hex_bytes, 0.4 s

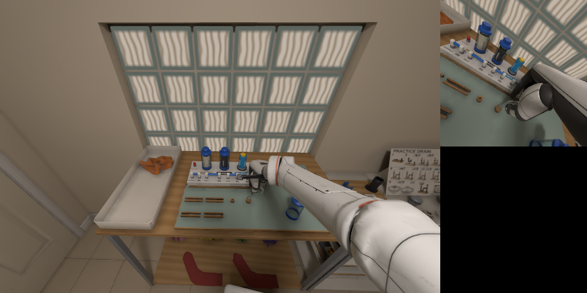R 147 564 469, -5 100 6, 3 -6 100, 7, tips 22 46 177, 22 86 178, 9 62 106, -14 57 94, -30 55 85. Base. Camera 697, 0 58 81, 100 0 0

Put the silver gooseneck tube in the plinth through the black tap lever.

7EF7F28CA800800800F63800813800800800800800800800800800800800800800800800800
